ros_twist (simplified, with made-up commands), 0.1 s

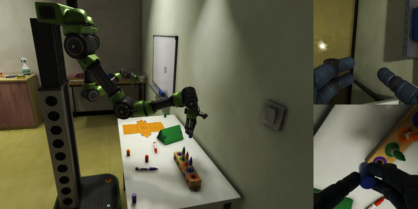R 639 -378 947, -2 -2 -100, -71 -70 3, 7, tips 0 -13 144, 12 10 146, -12 11 147. L 478 470 980, 41 35 -84, 90 -2 43, 29, tips 0 24 145, 12 -22 146, -12 -22 146. Base. Camera 209 -1281 1458, 23 91 -34, 97 -24 3

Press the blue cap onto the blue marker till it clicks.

right_twist: {linear: {x: -0.097, y: -0.267, z: -0.021}, angular: {x: -0.05, y: 0.05, z: 0.01}}
right_gripper: {position: 0.000}
right_thumb: {thumb_x: 0.000, thumb_y: -0.027, thumb_z: 0.028}
right_index: {index_x: 0.000, index_y: 0.016, index_z: 0.017}
right_middle: {middle_x: 0.000, middle_y: 0.019, middle_z: 0.010}
left_twist: {linear: {x: 0.000, y: 0.000, z: 0.000}, angular: {x: 0.00, y: 0.00, z: 0.00}}
left_gripper: {position: 0.029}
left_thumb: {thumb_x: 0.000, thumb_y: 0.000, thumb_z: 0.000}
left_index: {index_x: 0.000, index_y: 0.000, index_z: 0.000}
left_middle: {middle_x: 0.000, middle_y: 0.000, middle_z: 0.000}
cmd_vel: {linear: {x: 0.000, y: 0.000}, angular: {z: 0.00}}
